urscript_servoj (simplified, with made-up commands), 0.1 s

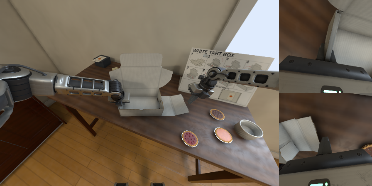R joints 90 53 -116 78 -70 60 -164, 488 -317 41, -1 23 -97, 1 -97 -23, 0. L joints 82 29 -111 97 56 -62 82, 494 111 20, 36 1 -93, 2 -100 0, 9. Torso joints 471. Base. Head 0 46. Camera 120 0 495, 70 0 -72, 0 -100 0
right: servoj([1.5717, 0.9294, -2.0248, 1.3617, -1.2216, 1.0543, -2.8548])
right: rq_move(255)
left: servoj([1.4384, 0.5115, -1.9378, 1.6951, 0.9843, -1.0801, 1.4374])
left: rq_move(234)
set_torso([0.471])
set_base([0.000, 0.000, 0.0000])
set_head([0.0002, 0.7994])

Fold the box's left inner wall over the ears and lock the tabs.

right: servoj([1.5162, 0.9040, -2.0122, 1.3176, -1.2083, 1.0141, -2.8921])
left: servoj([1.4301, 0.5080, -1.9422, 1.6876, 0.9662, -1.0730, 1.4479])
left: rq_move(244)
set_base([0.000, 0.000, 0.0001])
